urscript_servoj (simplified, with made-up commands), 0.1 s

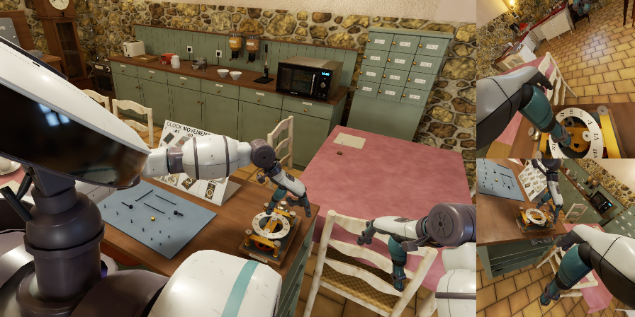R joints 10 55 26 124 75 -89 -10, 495 -456 251, 0 0 -100, 87 50 -1, 119, tips 21 -14 152, 30 130 154, 6 130 155. L joints 87 15 -81 78 85 -56 -16, 721 -197 151, -2 -1 -100, -24 97 0, 84, tips 22 13 152, 22 -130 153, 8 -54 98. Torso joints 541. Base. Camera -108 -245 837, 83 25 -50, 30 -95 3
right: servoj([0.1783, 0.9534, 0.4490, 2.1638, 1.3108, -1.5595, -0.1741])
right: rq_move(0)
right: set_thumb([0.021, -0.014, 0.152])
right: set_index([0.030, 0.130, 0.154])
right: set_middle([0.006, 0.130, 0.155])
left: servoj([1.5194, 0.2549, -1.4121, 1.3685, 1.4808, -0.9744, -0.2860])
left: rq_move(75)
left: set_thumb([0.022, 0.013, 0.152])
left: set_index([0.022, -0.130, 0.153])
left: set_middle([0.008, -0.054, 0.098])
set_torso([0.541])
set_base([0.000, 0.000, 0.0000])

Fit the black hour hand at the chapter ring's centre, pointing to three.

left: servoj([1.5196, 0.2543, -1.4121, 1.3676, 1.4813, -0.9752, -0.2866])
left: rq_move(72)
left: set_thumb([0.022, 0.014, 0.153])
left: set_index([0.022, -0.130, 0.152])
left: set_middle([0.009, -0.055, 0.093])
